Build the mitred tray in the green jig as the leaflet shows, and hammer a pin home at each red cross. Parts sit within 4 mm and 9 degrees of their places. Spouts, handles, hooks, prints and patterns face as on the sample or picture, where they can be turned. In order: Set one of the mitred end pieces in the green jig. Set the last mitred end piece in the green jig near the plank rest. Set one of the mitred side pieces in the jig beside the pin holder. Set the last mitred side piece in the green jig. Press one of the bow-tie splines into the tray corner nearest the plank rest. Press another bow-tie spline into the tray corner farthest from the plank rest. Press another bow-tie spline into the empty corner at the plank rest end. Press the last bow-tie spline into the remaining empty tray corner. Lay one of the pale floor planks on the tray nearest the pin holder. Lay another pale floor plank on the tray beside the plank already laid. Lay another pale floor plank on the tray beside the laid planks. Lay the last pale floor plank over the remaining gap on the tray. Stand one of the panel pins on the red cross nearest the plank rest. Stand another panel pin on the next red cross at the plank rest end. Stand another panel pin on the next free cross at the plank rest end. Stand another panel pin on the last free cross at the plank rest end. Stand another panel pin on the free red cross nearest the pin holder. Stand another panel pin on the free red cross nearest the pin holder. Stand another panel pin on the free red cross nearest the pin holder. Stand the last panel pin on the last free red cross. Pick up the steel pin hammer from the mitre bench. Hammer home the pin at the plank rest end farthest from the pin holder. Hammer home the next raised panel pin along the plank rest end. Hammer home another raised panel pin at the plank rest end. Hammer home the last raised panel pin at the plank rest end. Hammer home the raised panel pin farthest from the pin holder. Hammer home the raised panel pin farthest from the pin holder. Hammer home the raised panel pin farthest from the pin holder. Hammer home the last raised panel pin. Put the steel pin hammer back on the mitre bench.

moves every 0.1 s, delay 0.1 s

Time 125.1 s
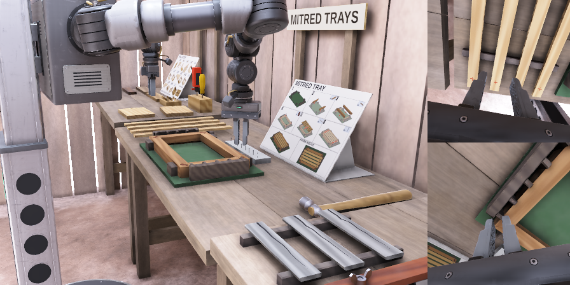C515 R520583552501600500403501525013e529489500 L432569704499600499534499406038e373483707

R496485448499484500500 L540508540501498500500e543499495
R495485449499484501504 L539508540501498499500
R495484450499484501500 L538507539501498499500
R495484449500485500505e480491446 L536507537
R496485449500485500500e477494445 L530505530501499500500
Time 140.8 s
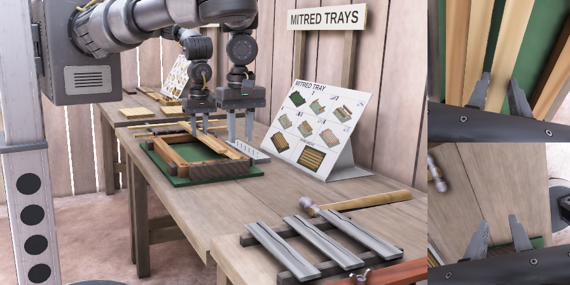C515 R516566495500600500406500466032e505484438 L486589599500600500407499463029e460494648

hold
hold
L501508501502500500500
L501517501
L501518499502499500500
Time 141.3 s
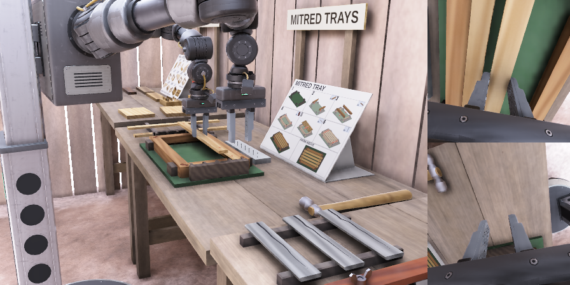C515 R516565495500600500406500466032e505484438 L487590600499600501407500462029e461495647

L501513499
L501508499499500499500
L501505499
L501504500498500499500
L501505500
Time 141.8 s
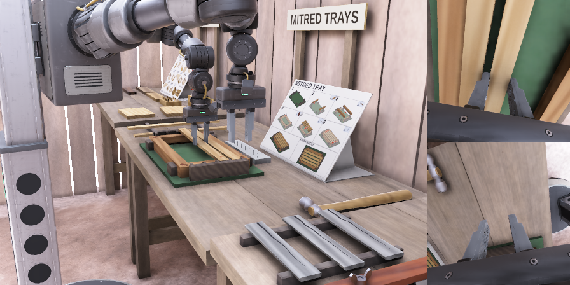C515 R516566495500600500406500466032e505484438 L487596599500600501407501462029e461500646

hold
hold
hold
L499502501501500500510
L499502500501500500504
hold
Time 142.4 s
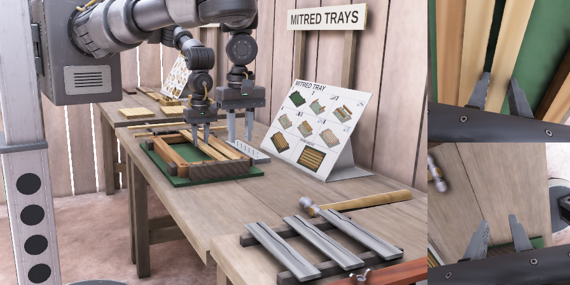C515 R516566495500600500406500466032e505484438 L487597599500600500407500462029e461501647

L501500501
L501495501
L500487501
L498476502500501500500
L496469507500503500500
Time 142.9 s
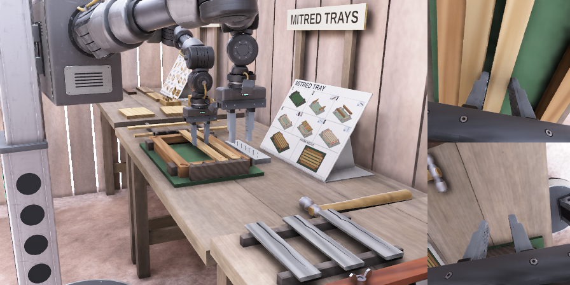C515 R516566495500600500406500466032e505484438 L487595599500600500407500462033e461499647

L490472524500510500500
L483480541500517500503e480476539
L478488552499521500500e474481545
L476492555500523501504
L476494555500523501500
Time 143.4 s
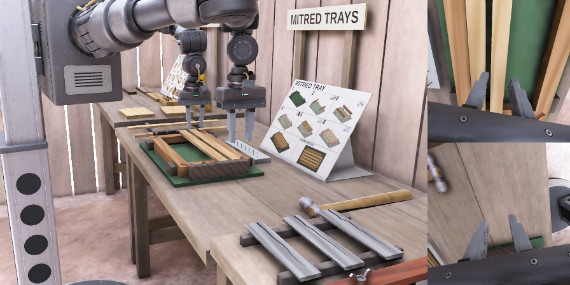C515 R516566495500600500406500466032e505484438 L481583613501600500402501482036e453488661

L477494554500523501500
L477494553500523500500
L476495554500523500500e460490537
L476494555500523500503
L477494554501523500500
